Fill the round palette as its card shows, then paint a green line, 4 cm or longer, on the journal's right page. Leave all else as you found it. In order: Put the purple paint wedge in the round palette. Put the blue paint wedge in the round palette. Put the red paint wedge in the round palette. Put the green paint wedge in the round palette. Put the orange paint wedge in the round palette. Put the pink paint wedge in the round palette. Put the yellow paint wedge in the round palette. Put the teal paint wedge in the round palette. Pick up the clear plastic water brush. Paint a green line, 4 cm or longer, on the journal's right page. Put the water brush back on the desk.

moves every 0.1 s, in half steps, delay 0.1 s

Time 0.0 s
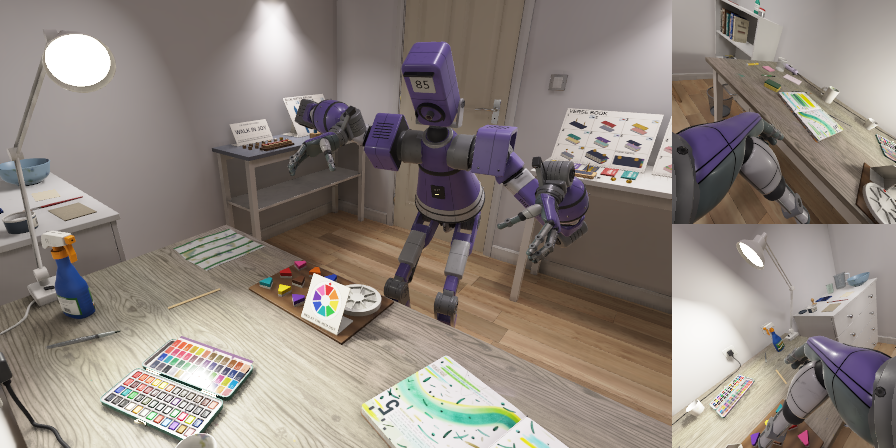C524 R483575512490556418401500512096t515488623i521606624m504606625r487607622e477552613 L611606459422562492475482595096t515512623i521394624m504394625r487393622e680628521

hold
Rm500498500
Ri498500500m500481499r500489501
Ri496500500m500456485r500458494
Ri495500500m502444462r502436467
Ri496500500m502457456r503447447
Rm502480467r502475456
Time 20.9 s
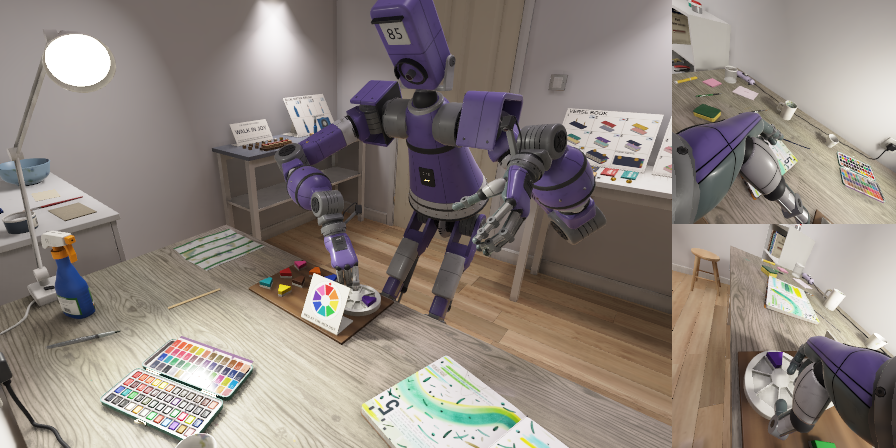C524 R509640462513599503513502401025t516519607i516575608m506544574r490540566e466581551 L562574410422562506494482598096t515512623i521394624m504394625r487393622e644594459

R483500523501536506500
R481500523501536506500
R483500523501536506500
R483500523501536506500e503510515
R483500523501536506500
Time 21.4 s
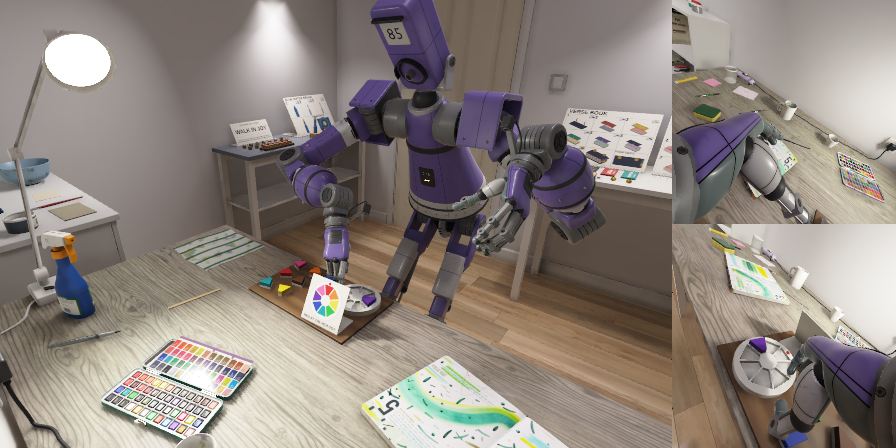C524 R504639469507600499475501403025t516519607i516575608m506544574r490540566e466585557 L562574410422562506493482598096t515512623i521394624m504394625r487393622e644593459

R483500523503536505500
R484500521503536505500
R484500521503536507500
R484502521503534507500
R483504523503536507500
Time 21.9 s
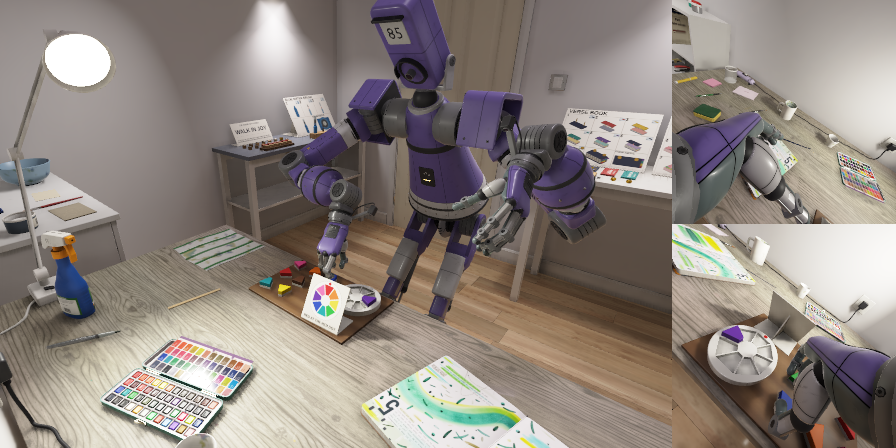C524 R499640475502600500444501417025t516519607i516575608m506544574r490540566e468589559 L562574410422562506493482598096t515512623i521394624m504394625r487393622e644593459

R484510519501530506500e507510497
R490522512501520504500
R495524507502510502500
hold
hold
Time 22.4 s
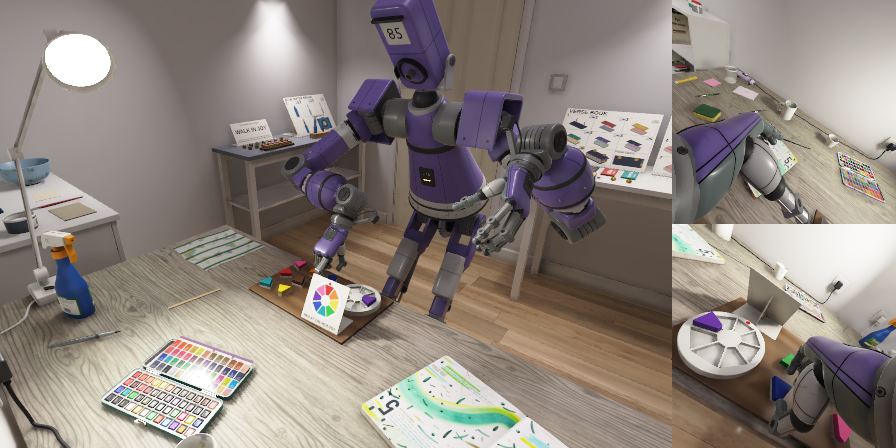C524 R497643478500600500434500425025t516519607i516575608m506544574r490540566e470592559 L562574410422562506493482598096t515512623i521394624m504394625r487393622e644593459

hold
R500516498t501505500i501495500
R502530498t501510500i501489500
R502524500498500500500t500502499i500498499
Rt499498500i500499500
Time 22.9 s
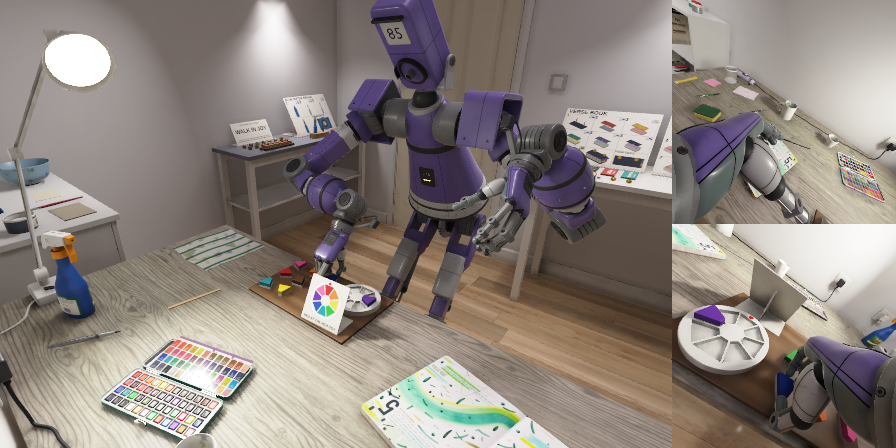C524 R497647478500600500434500425016t517525607i517568608m506544574r490540566e471594559 L562574410422562506493482598096t515512623i521394624m504394625r487393622e644593459

Rt499495500i500499500
Rt500500499i501495499m500500499r500500498
Rt500504499i501492498m500500497r500500497
R500498500t501505500i500497500m500500501r500500501
R500482500t500500501i500501501r500500502
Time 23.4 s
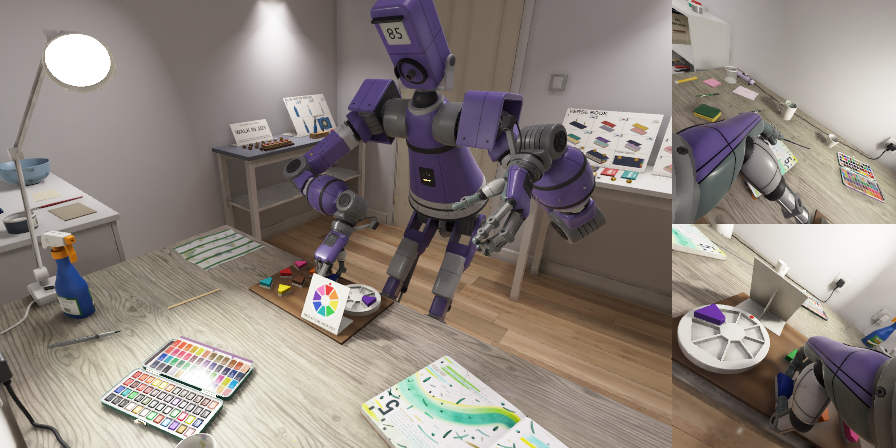C524 R497648478500600500434500425016t516523606i518565607m506543572r490540564e471594560 L562574410422562506493482598096t515512623i521394624m504394625r487393622e644593459

R502464500500498500500t500502500i500499500m500500501r500500501
R505456495500488500500t500504499i501495498m500500497r500500497
R508458491500476500500t500505498i501494497e480470496
R512474488500466500500m500500497r500500497
R514490489500462500500t501506498i501492498m500500497r500500497
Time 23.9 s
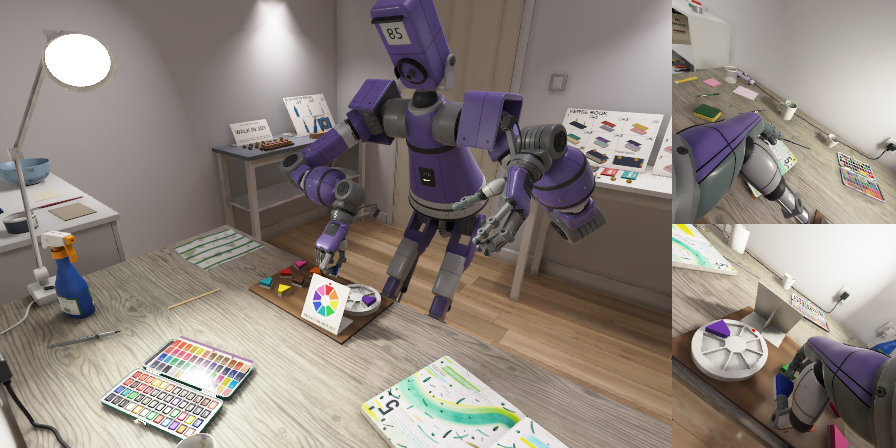C524 R499638476500600500450500414015t517525607i517566607m506543570r490540562e467588559 L562574410422562506493482598096t515512623i521394624m504394625r487393622e644594459

R515498487500464500500m500500497
R515500487500462500500m500500497r500500497
R513500486500462500500
R512500488500464498500m500500497r500501497
R515500487500462498500
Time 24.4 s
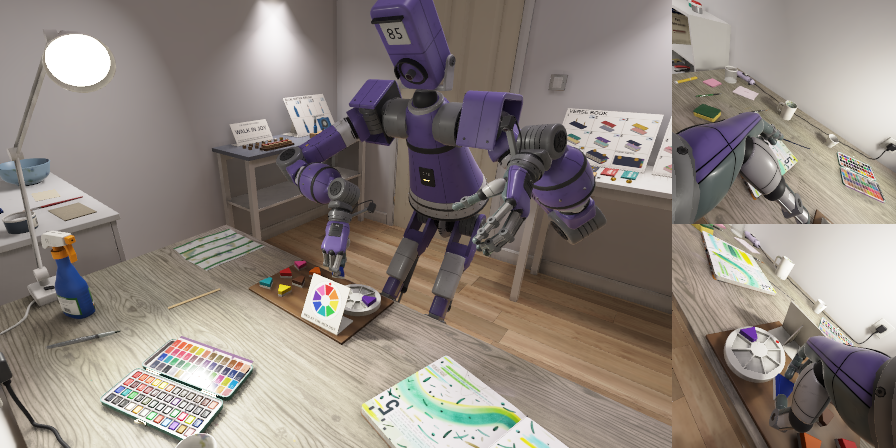C524 R503638473500600500479500402015t518525607i517566608m506544567r490541559e465585559 L562574410422562506493482598096t515512623i521394624m504394625r487393622e644594459

R515500487500462500500e489476492
R515500487500462500500t499506497i501492496m500501498r500501498
R515500487500462500500
R514500489498462498500
R512498488498464498500
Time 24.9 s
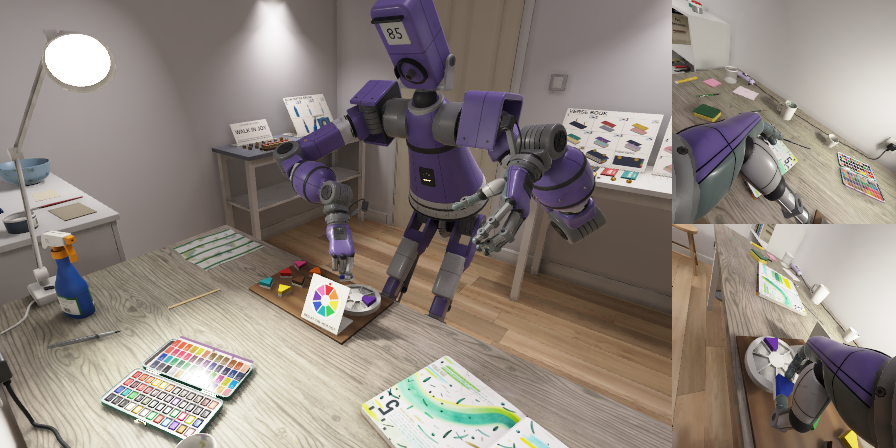C524 R507638469500600500516500401015t517525607i517566608m506545564r490542556e463579556 L562574410422562506493482598096t515512623i521394624m504394625r487393622e644593459

R512500488500462498500
R515500487500462500500
R515500487498462500500
R515500487498462498500
R512500488499462496500
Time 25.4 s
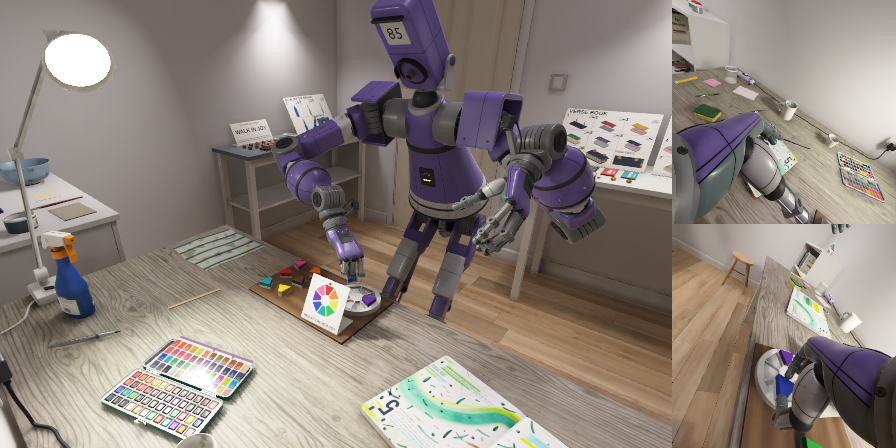C524 R511638465502600499553498415015t517525607i517566608m506545564r490542556e463574550 L562574410422562506493482598096t515512623i521394624m504394625r487393622e644593459

R512498488497462495500
R514500489496462497500
R515500487496464497500
R515500487499462496500
R514500489499462496500e518508469
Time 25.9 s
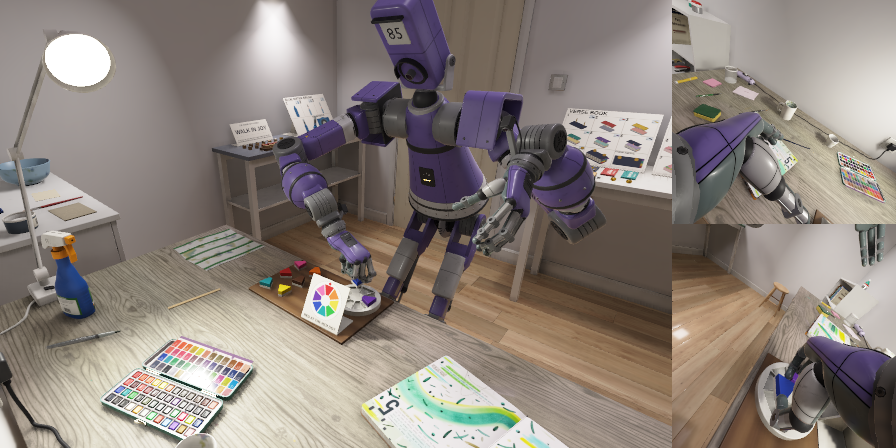C524 R515638462506600498579494439015t517525607i517566608m506545564r490542556e466575543 L562574410422562506493482598096t515512623i521394624m504394625r487393622e644593459

R514500489497462495500e519508467
R513500486497464495500
R513500486497462495500
R513500486496462497500
R512502488496462497500
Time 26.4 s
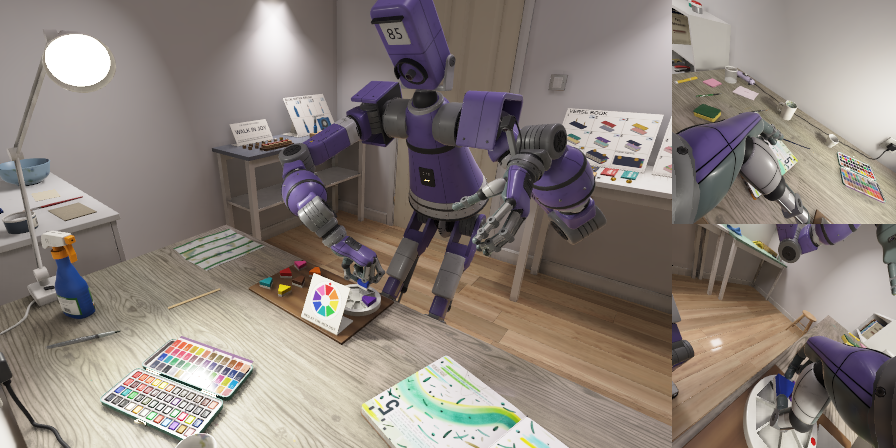C524 R519638458511599498595489470015t517525607i517566608m506545564r490542556e472578534 L562574410422562506493482598096t515512623i521394624m504394625r487393622e644594459

R513500486499462496500
R515500487499462496500
R515500487496464497500
R510508490496470497500
R508512491498476498500
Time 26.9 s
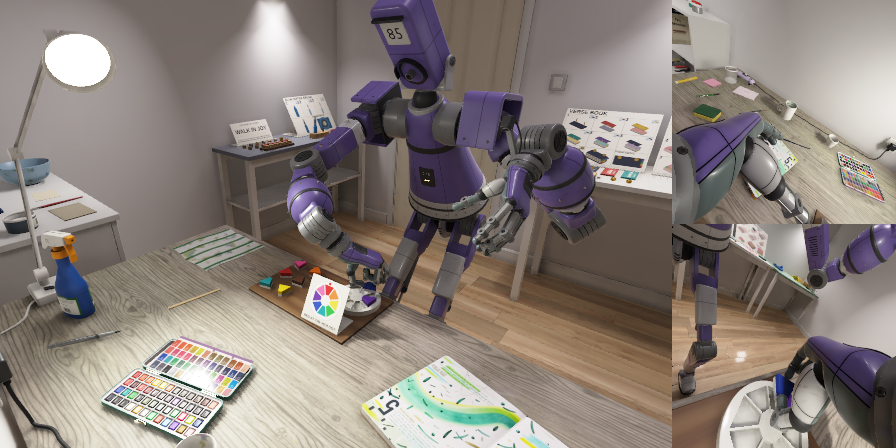C524 R523639455515599500599485503015t517525607i517566608m506545564r490542556e483579522 L562574410422562506493482598096t515512623i521394624m504394625r487393622e644593459

R505510497500488500500
hold
hold
R500500500500500500500
hold
hold
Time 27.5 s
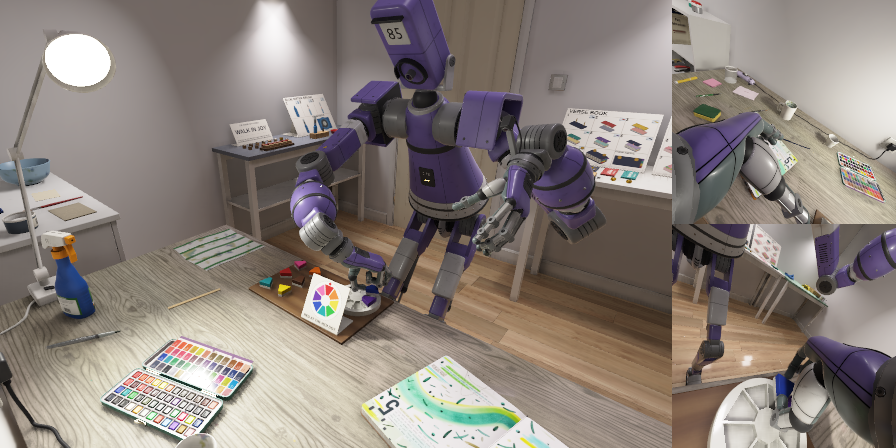C524 R523640455515599501599485506015t517525607i517566608m506545564r490542556e486580519 L562574410422562506493482598096t515512623i521394624m504394625r487393622e644594459

R505498497502502500500
R509500496502504500500
R507504497
R502510500500502498500
R500512500t499505498i502492496m500501499r500501500
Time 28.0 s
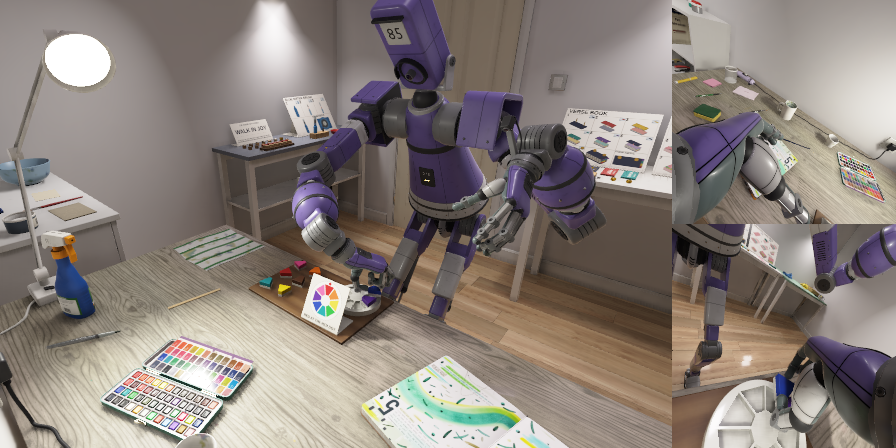C524 R525641454516599502599484504015t517525607i517566608m506545564r490542556e487580519 L562574410422562506493482598096t515512623i521394624m504394625r487393622e644594459

R500514500
R500512500
R498510500
R496508499
R496508499
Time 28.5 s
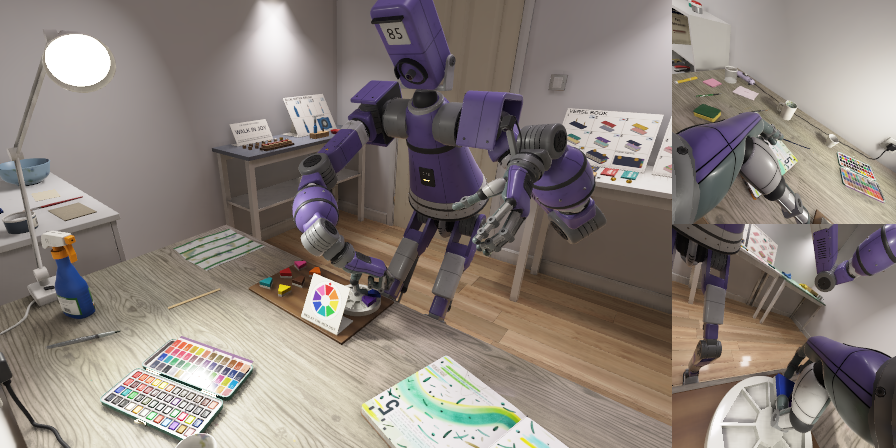C524 R524643454516599502599484504016t516525607i518566608m506546563r490543556e488581518 L562574410422562506493482598096t515512623i521394624m504394625r487393622e644594459

R492506500e498494498
R490506500500500502500
R492506500501500506500
R498506500500500510500
R500508500499500514500
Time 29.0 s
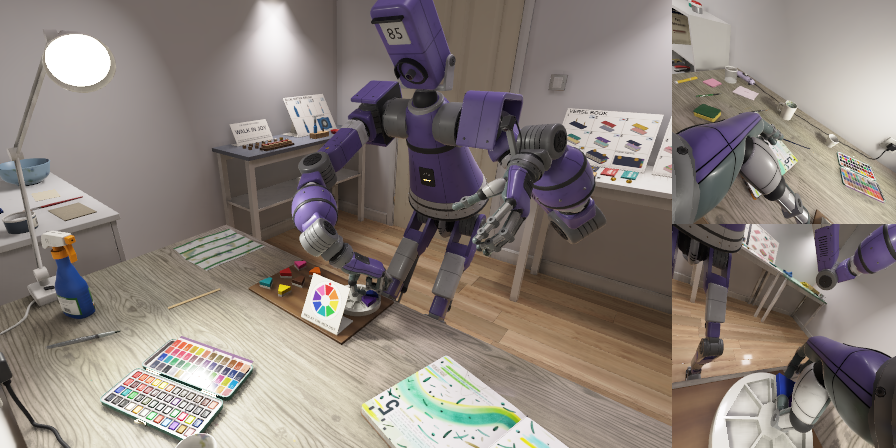C524 R523644454513599501599487504016t516525607i518566607m506546563r490543556e487580518 L562574410422562506493482598096t515512623i521394624m504394625r487393622e644594459

R502508500499500518500
R502508500499500516500
R502508500500500512500
hold
hold
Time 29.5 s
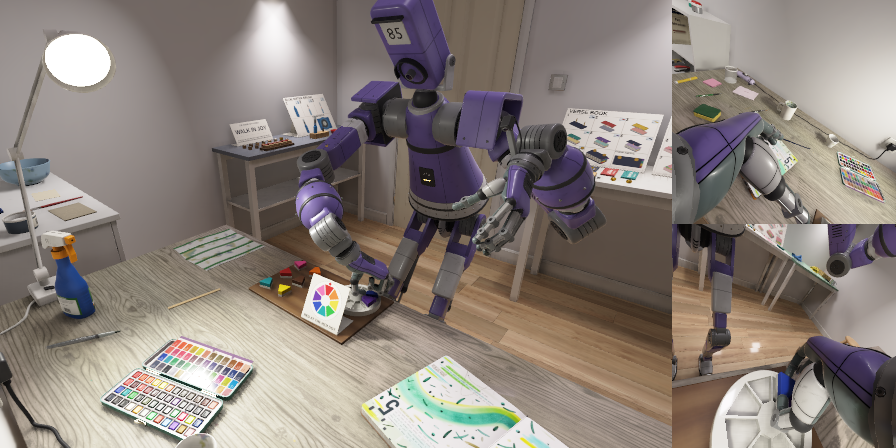C524 R523644454501600501600499504016t516525607i518567607m506546563r490543556e486578518 L562574410422562506493482598096t515512623i521394624m504394625r487393622e644594459

R502506502500500502500
hold
hold
R504504503503500484500
R506502503504500470500
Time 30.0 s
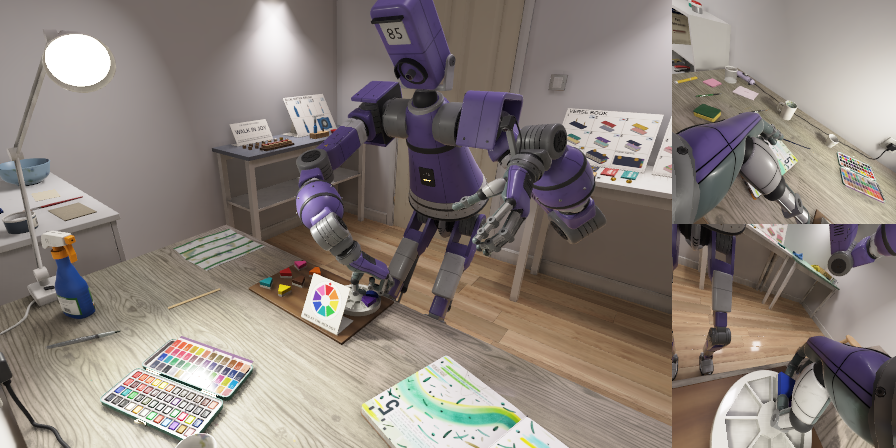C524 R523644454505600501600494504016t516525607i518567608m506546563r490543556e486579518 L562574410422562506493482598096t515512623i521394624m504394625r487393622e644594459

R506498503502500478500
R504494501
R502490500
R502488500
R500488500
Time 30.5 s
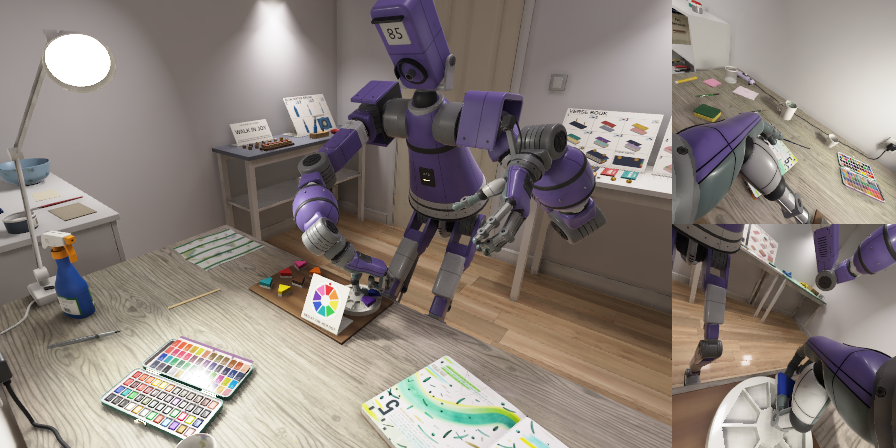C524 R525642454515599502599485503016t516525607i518567608m506546563r490543556e487580519 L562574410422562506493482598096t515512623i521394624m504394625r487393622e644593459

R500488500
R500492500
hold
hold
R496502501500496500500
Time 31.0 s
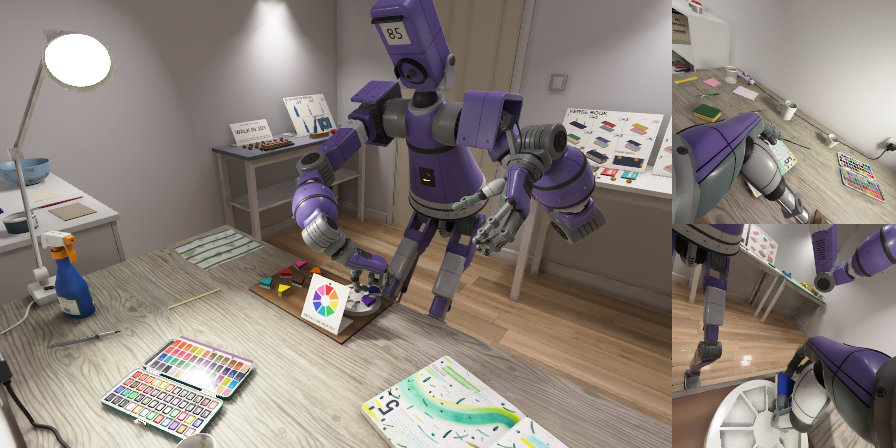C524 R524641454515599502599485504016t516525607i518567608m506546563r490543556e486580519 L562574410422562506493482598096t515512623i521394624m504394625r487393622e644593459

R493504503500494500500
R496508501500496500500
R500512500
R500512500t501505498
R500510500
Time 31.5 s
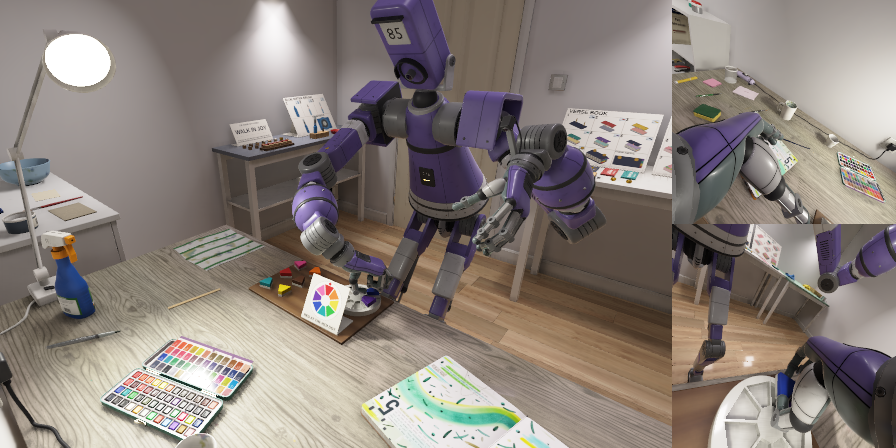C524 R524643455515599502599485506016t517525607i518567608m506546563r490543556e488580518 L562574410422562506493482598096t515512623i521394624m504394625r487393622e644593459

R498506500
R496504499
R494502499
R492502500500498502500
R494502501499498506500
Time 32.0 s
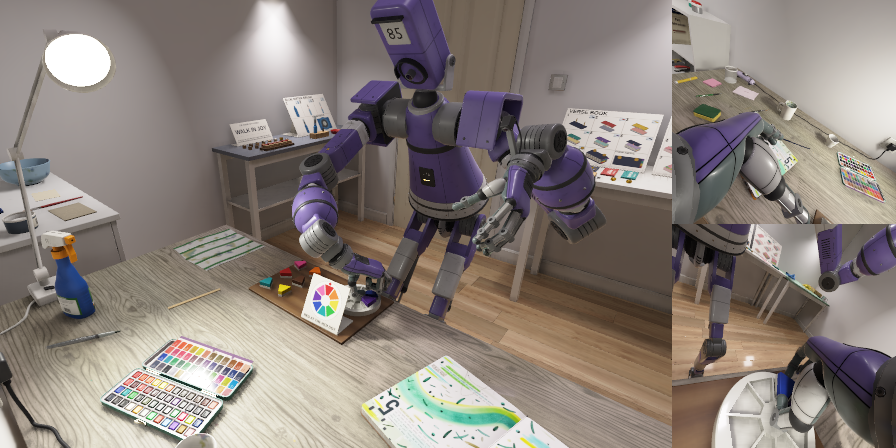C524 R522644455514599502599486507016t517525607i518566608m506546563r490543556e488581518 L562574410422562506493482598096t515512623i521394624m504394625r487393622e644593459

R498502500498500510500
R502504500500502512500
R502504500499500516500e492486498
R502504500499500516500
R504506501500500510500
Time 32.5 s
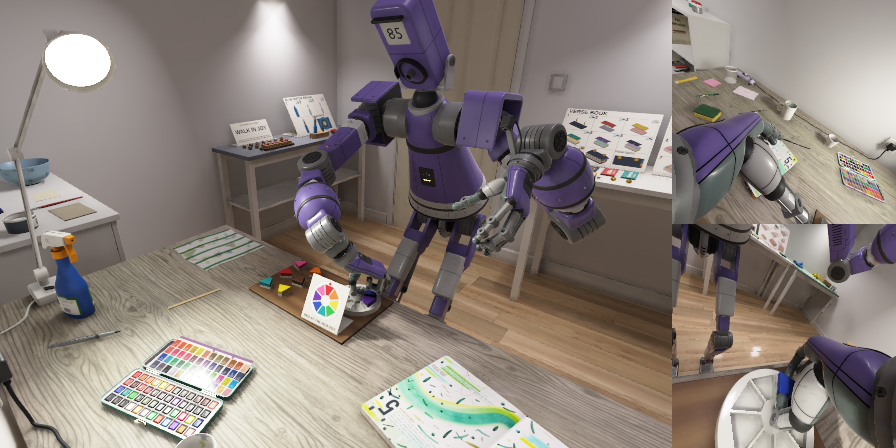C524 R522645455501600501600498507016t517525607i518566608m506546563r490543556e486578518 L562574410422562506493482598096t515512623i521394624m504394625r487393622e644593459

R504502501499500506500
R502500498500500502500
hold
hold
Rt500504499i501494498
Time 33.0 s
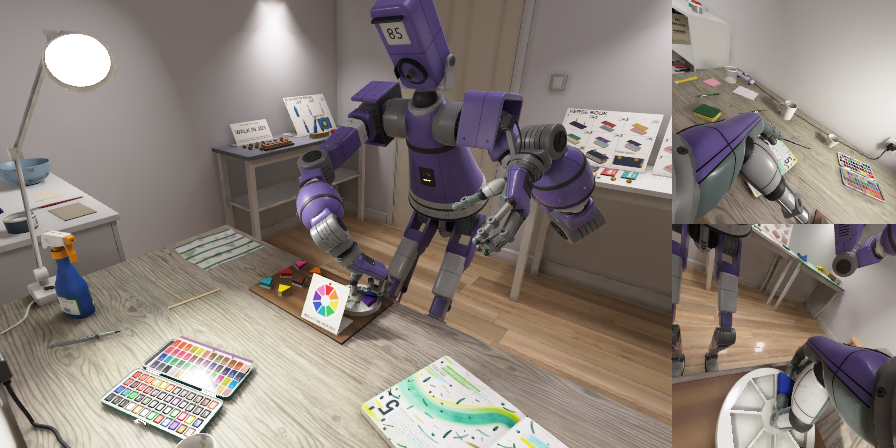C524 R522645454500600501600500507016t517525607i518566608m506546563r490543556e487578518 L562574410422562506493482598096t515512623i521394624m504394625r487393622e644593459

R500502500t500501499i500498499
Rt500499500i500501500
Rt500498500
Rt500497500i500502500
Rt500497500i500502500
Rt499494500i499507499m500499502r500499501
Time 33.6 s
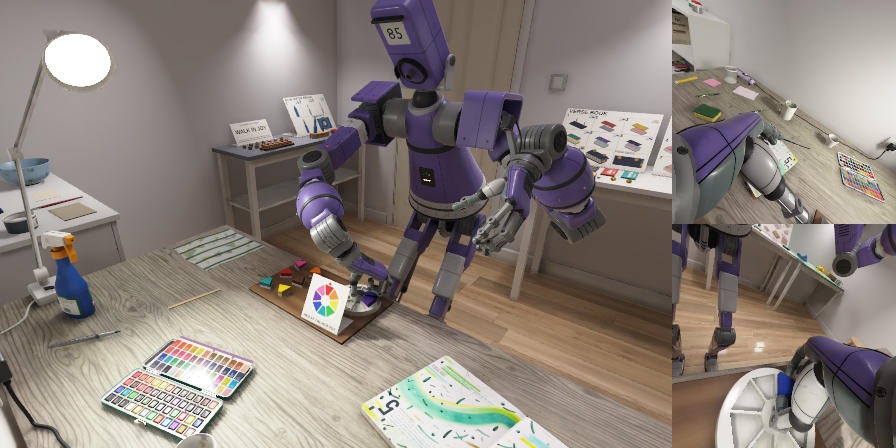C524 R522645454500600501600500507019t517523607i518568608m506546563r490543556e487578518 L562574410422562506493482598096t515512623i521394624m504394625r487393622e644593459

Rt499496500m500499505r500499505
Rt499498500m500500506r500497507
Ri499501500m500500506r500498507
Rm500500506r500499505
Rm500499505r500500503
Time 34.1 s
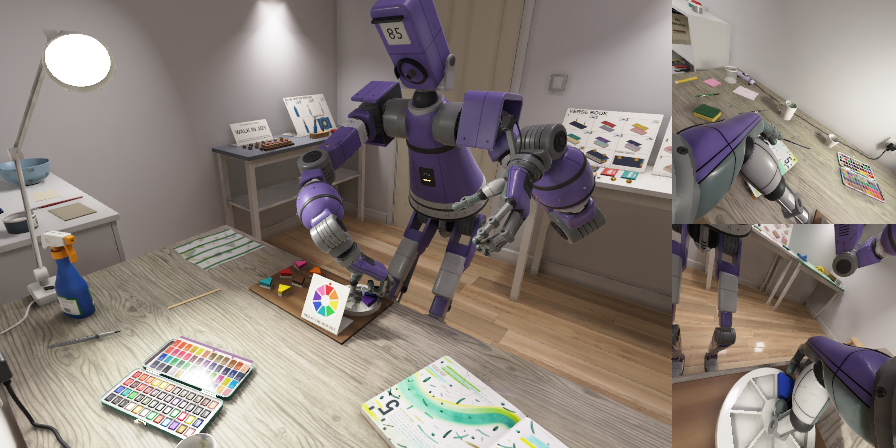C524 R522645454500600501600500507026t516519607i517575608m506545571r490540564e487578518 L562574410422562506493482598096t515512623i521394624m504394625r487393622e644593459

Rr500500502
Rm500499502
R500498500
R500482500
R493466505
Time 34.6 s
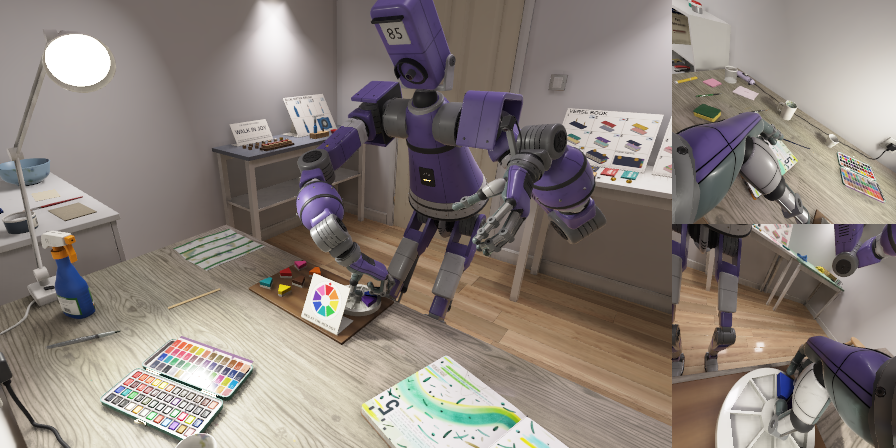C524 R522644454500600501600500507025t516519607i516574608m506543574r490540566e486577518 L562574410422562506493482598096t515512623i521394624m504394625r487393622e644593459

R468468518496496499500
R438482535490492498500
R420492544488490498500e444492557
R409498550487488495500e448492561
R409500550487488495500e453496562
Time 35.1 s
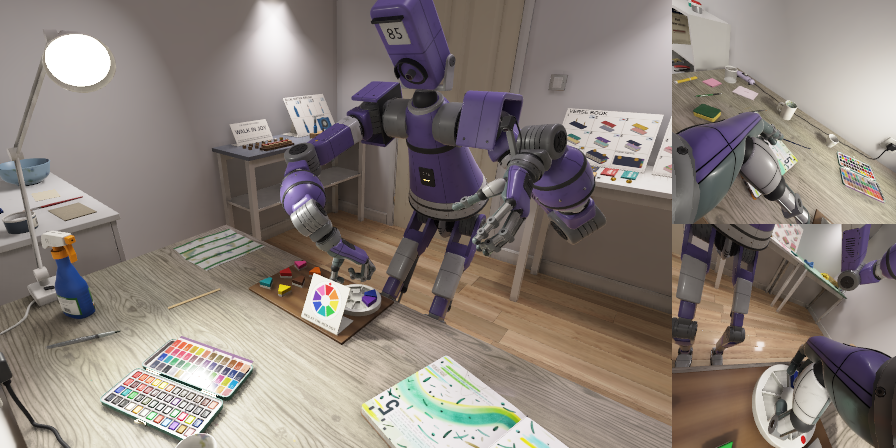C524 R503639465502600491599499515025t516519607i516574608m506543574r490540566e473575530 L562574410422562506494482598096t515512623i521394624m504394625r487393622e644593459

R407502549486488497500e460498560
R407502551486488497500e466496559
R407500551488488498500
R409502550488488498500
R411502550488488498500
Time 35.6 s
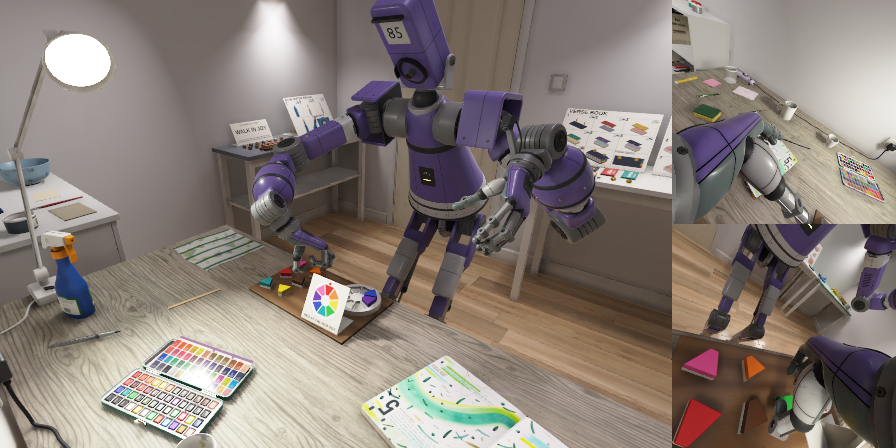C524 R478639478507597479596499527025t516519607i516574608m506543574r490540566e465574546 L562574410422562506494482598096t515512623i521394624m504394625r487393622e644593459

R414502547488490498500
R423506542488490498500
R450520527e496500509
R478528510498498502500
R494520501
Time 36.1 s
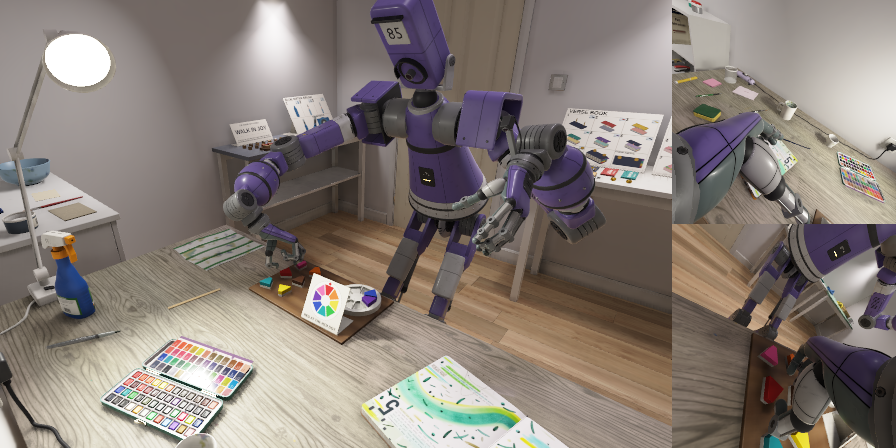C524 R464643485510596472595500532025t516519607i516574608m506543574r490540566e463575551 L562574410422562506493482598096t515512623i521394624m504394625r487393622e644594459

R500508500500500500500
hold
hold
R498514500t501505500i501495500
R496526501t501510500i501490500
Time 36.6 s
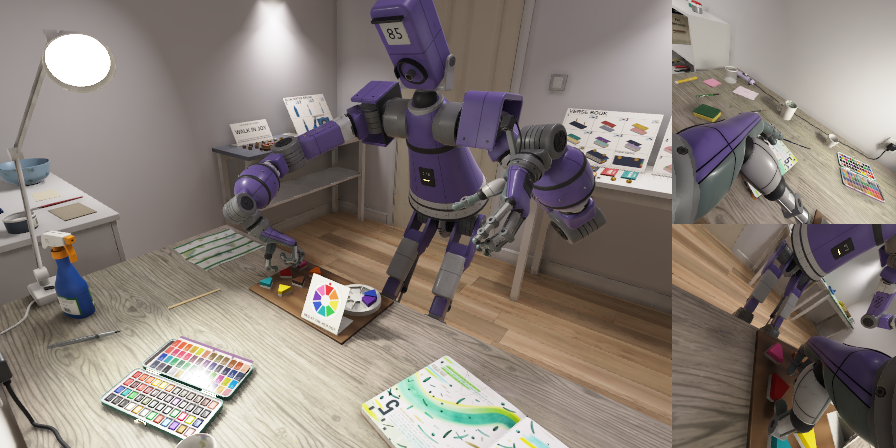C524 R464645485510596472595500532024t516520607i517574608m506543574r490540566e463576550 L562574410422562506493482598096t515512623i521394624m504394625r487393622e644593459

R498520502t500502499i500498499m500500499
Rt500498500i500499500m500501500
R500502500i500498500
Rt500501499i501494499m500500499r500500499
Rt500505499i501492498m500500497r500500497
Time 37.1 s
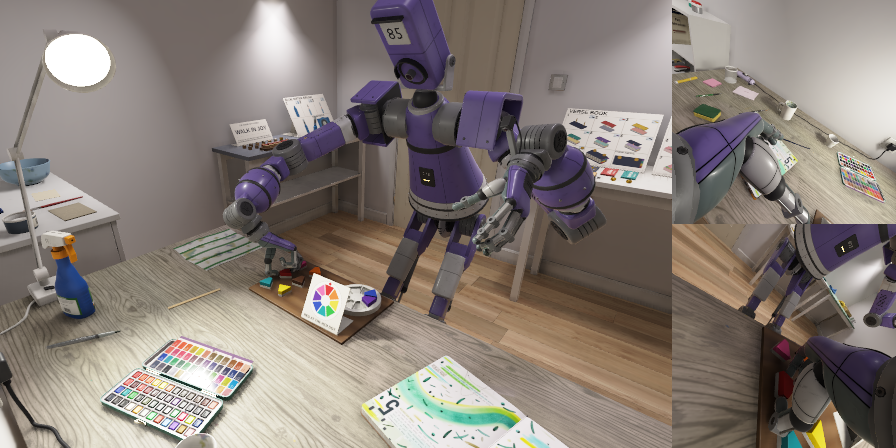C524 R463647486510596472595500532017t517522606i517566607m506544574r490540565e464577549 L562574410422562506493482598096t515512623i521394624m504394625r487393622e644594459

R500496500t500504500i500498500m500499500r500500501
R500480500t500501500m500500501r500500501
R502464498t500503499i500497499m499500500r500501500
R513458494500512500500t500505498i501494497m500500497r500500497
R526460491500524500500
